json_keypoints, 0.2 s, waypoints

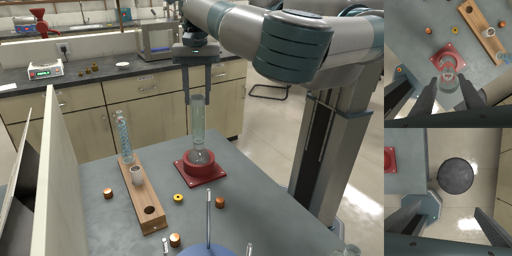R 419 -312 1136, 0 0 -100, 0 -100 0, 128. L 520 80 1072, 0 0 -100, 93 -36 0, 49. Base. Camera 727 760 1381, -23 -84 -50, -96 28 -3
{"right": {"points": [419.2, -312.0, 1256.2, 418.9, -237.8, 1136.4, 419.0, -385.8, 1136.1]}, "left": {"points": [520.2, 80.5, 1192.4, 552.1, 68.1, 1072.3, 487.4, 92.7, 1072.5]}, "base": [0.0, 0.0, 0.000]}

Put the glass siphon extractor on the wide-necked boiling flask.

{"right": {"points": [419.1, -312.0, 1256.3, 419.0, -237.9, 1136.4, 419.0, -385.9, 1136.2]}, "left": {"points": [520.5, 80.0, 1191.6, 563.0, 63.7, 1071.4, 476.9, 96.4, 1071.8]}}
